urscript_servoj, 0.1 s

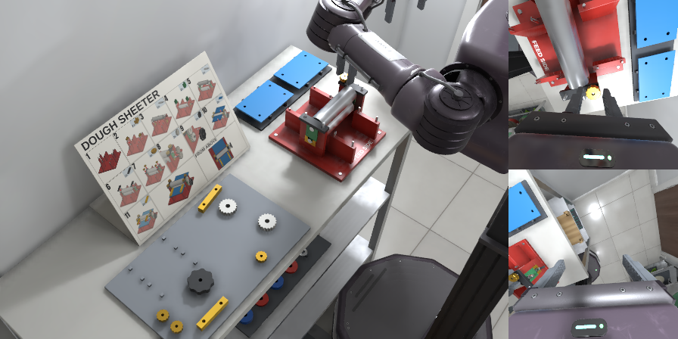R joints 128 65 -136 105 -76 11 -36, 445 -377 217, 0 0 -100, -33 -94 0, 110. L joints 95 -11 -109 68 -73 12 61, 462 -113 145, 0 0 -100, 95 -32 0, 36. Torso joints 842. Base. Camera -117 969 1206, 41 -48 -77, -77 -64 0
servoj([2.2377, 1.1402, -2.3762, 1.8366, -1.3278, 0.2000, -0.6234]) # right
rq_move(0) # right
servoj([1.6511, -0.1949, -1.9111, 1.1876, -1.2673, 0.2026, 1.0708]) # left
rq_move(171) # left
set_torso([0.842])
set_base([0.000, 0.000, 0.0000])

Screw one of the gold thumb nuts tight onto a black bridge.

servoj([2.2406, 1.1406, -2.3756, 1.8367, -1.3309, 0.2015, -0.6239]) # right
servoj([1.6542, -0.1935, -1.9084, 1.1889, -1.2706, 0.2066, 1.5311]) # left
set_torso([0.840])
set_base([0.000, 0.000, 0.0003])
